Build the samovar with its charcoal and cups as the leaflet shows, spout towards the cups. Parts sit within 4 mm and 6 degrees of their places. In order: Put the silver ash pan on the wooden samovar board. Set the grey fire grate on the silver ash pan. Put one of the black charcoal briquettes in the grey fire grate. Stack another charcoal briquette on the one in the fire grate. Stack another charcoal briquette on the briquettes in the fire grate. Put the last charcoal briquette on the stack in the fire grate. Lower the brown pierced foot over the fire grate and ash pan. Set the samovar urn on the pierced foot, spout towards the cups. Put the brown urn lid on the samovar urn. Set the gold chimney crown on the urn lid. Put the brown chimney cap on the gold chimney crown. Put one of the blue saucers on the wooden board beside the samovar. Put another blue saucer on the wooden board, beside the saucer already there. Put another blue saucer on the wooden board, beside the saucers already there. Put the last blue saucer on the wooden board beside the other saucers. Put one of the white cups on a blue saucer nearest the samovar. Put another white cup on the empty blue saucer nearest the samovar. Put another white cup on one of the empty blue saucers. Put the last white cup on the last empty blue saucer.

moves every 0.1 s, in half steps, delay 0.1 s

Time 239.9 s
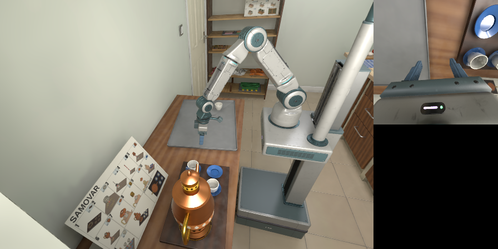C538 R505682448490599500491500400071e565556464

R541498610502512500500
R540498610500512500500
R539498610500512500500
R542498612500514500500
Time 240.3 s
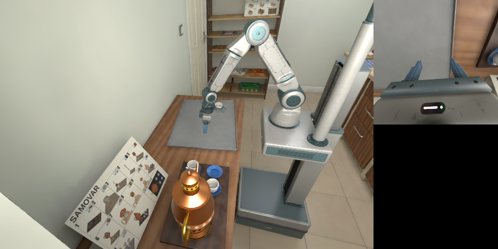C538 R513682470490599502482500402071e571552474

R541498610500514500500
R539498610500512500500
R541498610502512498500
R542498612502512500500e532500557
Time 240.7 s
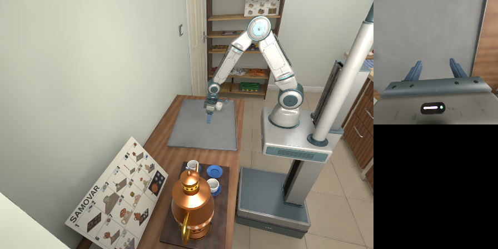C538 R521681493490599502473499404071e577550485

R541498610500512500500
R542498612500512500500
R539498610500514500500
R539498608500514500500
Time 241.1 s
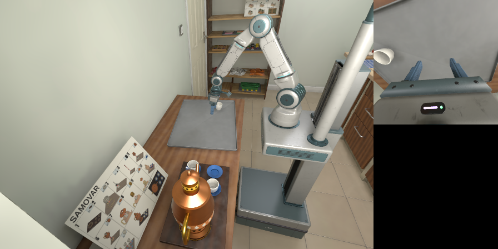C538 R530681517490599503464499407071e584551497

R541498610500512500500
R542498612502512500500
R541498610502512500500
R539500606500512500500
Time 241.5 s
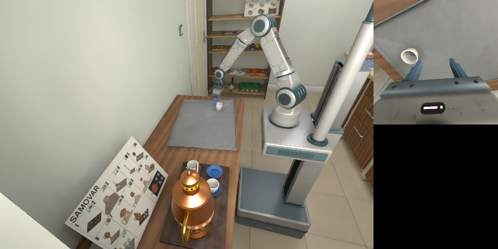C538 R538680539491599504456499410071e590553507

R531514590500510500500
R524530564500508500500
R511536532
R502530510502502500500
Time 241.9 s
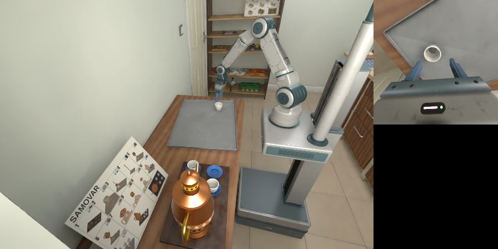C538 R545683558491600504449499414071e593558517

R498518500
hold
hold
hold
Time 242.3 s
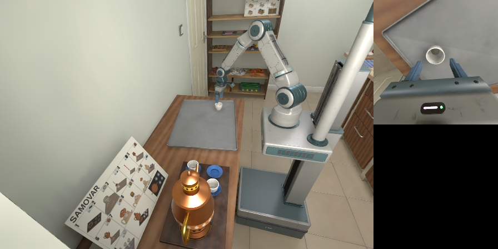C538 R545688559491599505449500414071e591561519

hold
hold
hold
R498520500
R498540502
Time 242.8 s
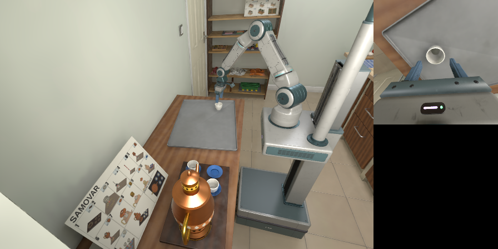C538 R545688559491599505449500414071e591560519

R498554502
R498552502
R498544500
R498532500
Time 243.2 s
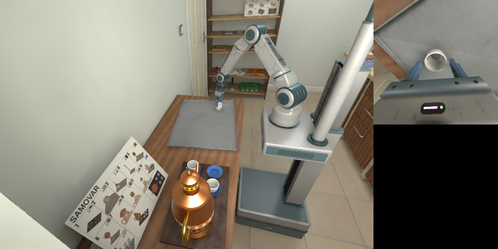C538 R545698560491599505449500414071e587566523

R500516500
hold
hold
R500500498500500500460
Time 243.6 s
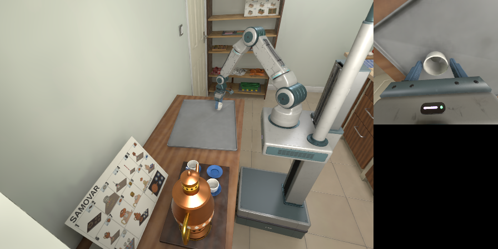C538 R545701560491599505449500414071e585569525

R500500498500500500460
R500500500500500500460
hold
R500500500498500500460
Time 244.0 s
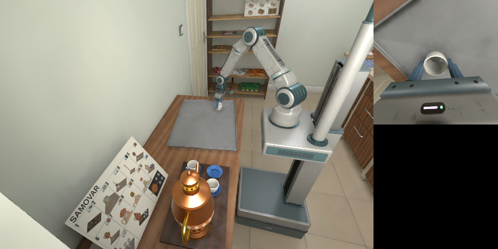C538 R544701560491599505449500414058e585569525

R500500500500500500490
R500500500500500500490
R500500500500500500490
hold
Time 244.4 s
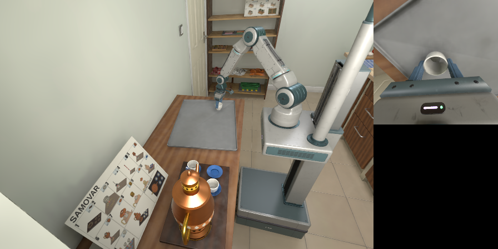C538 R544701560491599505449500414058e586569525

hold
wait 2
R500476498
R498454490
R493446458500494500500
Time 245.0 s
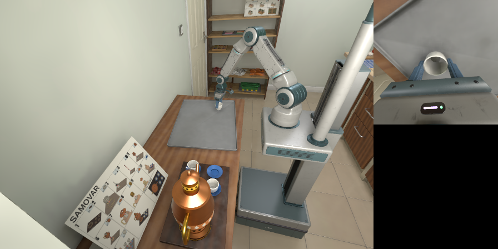C538 R544700560491599505449499414058e586568524

R486454425500488500500
R481470400500486500500
R481484390500486498500
R480494388500484498500
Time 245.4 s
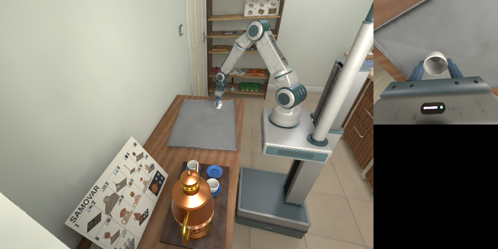C538 R542691546491599504454500411058e587559514

R478494386500484500500
R480492386500484500500
R480492386500484500500
R480494386498484500500
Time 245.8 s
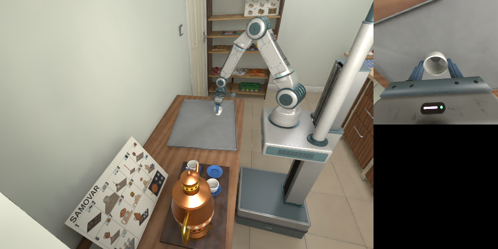C538 R538689523491599504465500406058e582554501

R480494386498484500500
R481492388500484500500
R480492386500484500500
R480494386500484500500
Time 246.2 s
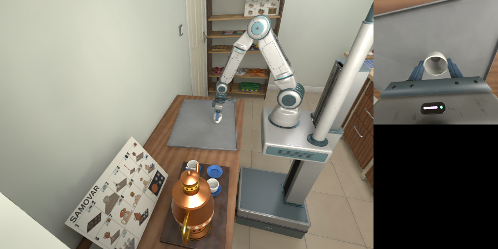C538 R534688499490599503476500403058e578550488

R480492388500484500500
R480492386498484500500
R480492386498484500500
R479494388500484500500e489502449
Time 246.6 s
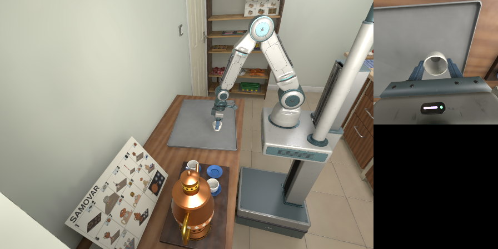C538 R530686475490599502487500401058e576549474

R480494386500482500500e489504449
R480492386500484498500
R480492386498484500500
R480492386498484500500
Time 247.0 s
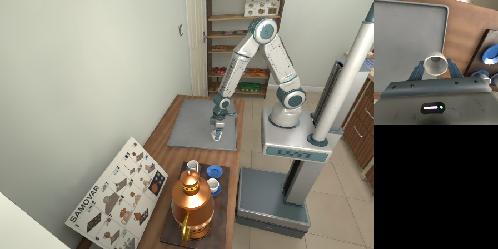C538 R526685452490600501499500400058e574549463

R480494388500484500500
R480492388500484500500
R482492387500484500500
R480492388500484500500
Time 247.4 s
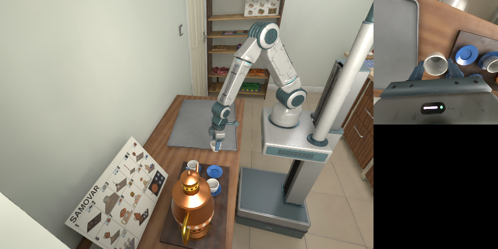C538 R522683428490600499510500401058e571552451

R481496390500484500500
R483510410498486500500
R489526437498490500500
R495534468
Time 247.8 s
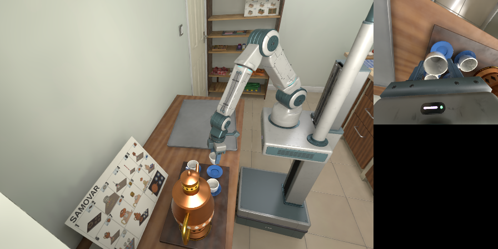C538 R518683406491600499521501402058e568556441

R498530490
R500518500
R500506502
hold
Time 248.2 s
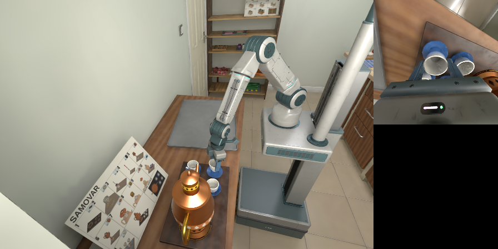C538 R517689402491600498523500403058e564560437

hold
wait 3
R500512500
R500526500
R500534500
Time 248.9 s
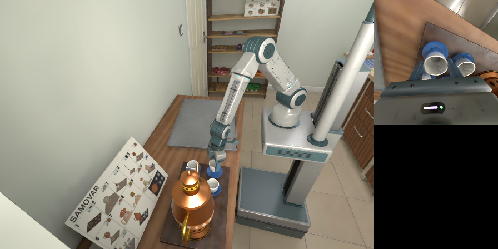C538 R518691402491600498523500403058e564561437

R500530502
R500524502
R500516500
R500510500
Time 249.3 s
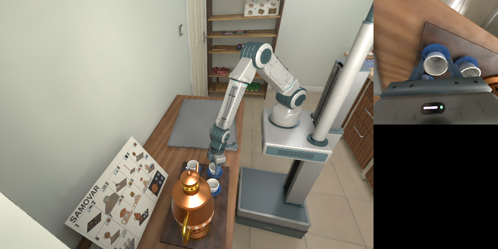C538 R517697402491600498523500403058e561564435

hold
hold
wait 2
R500500500500500500513
hold
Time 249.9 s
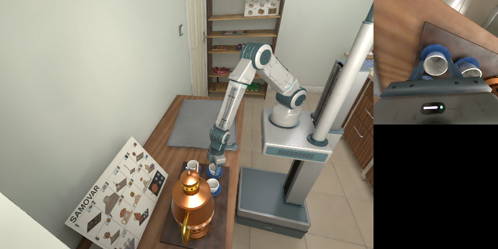C538 R518698402491600498523500403058e560565434

hold
hold
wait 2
R502478502
R502454502
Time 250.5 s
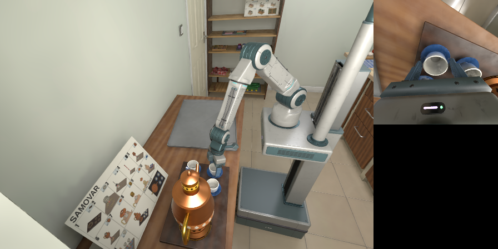C538 R517698402491600498523500403071e560565434

R500426508500502500500
R495412515500504500500
R483410534500510500500
R472420551500514500539
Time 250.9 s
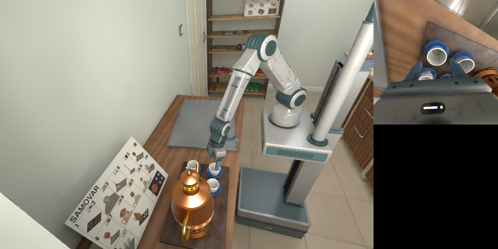C538 R517684404490599498522500402071e567557440

R462434563500516500500
R462444563500516500500
R471460549500514498500
R480472533
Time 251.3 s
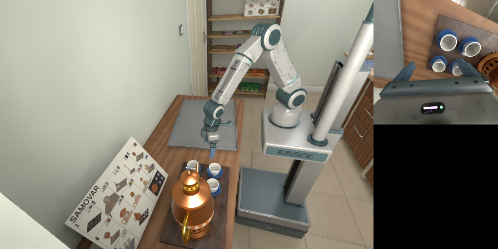C538 R510670415490599499511500401110e572551449

R489488517502504500500
hold
R500500500
hold
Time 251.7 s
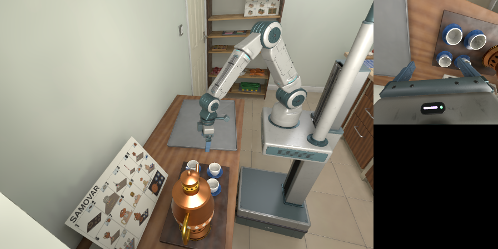C538 R508666420490600500507500400110e573550451

hold
hold
hold
hold
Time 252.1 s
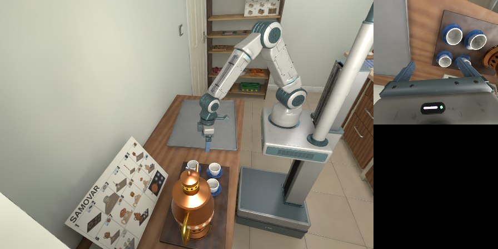C538 R508666420490600500507500400110e573550451

hold
hold
hold
hold
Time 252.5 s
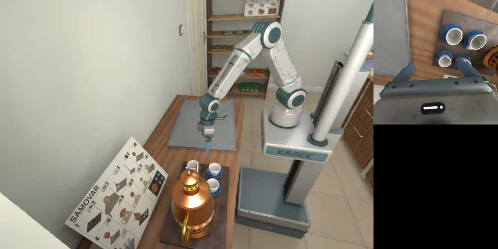C538 R508666420490600500507500400110e573550451

done
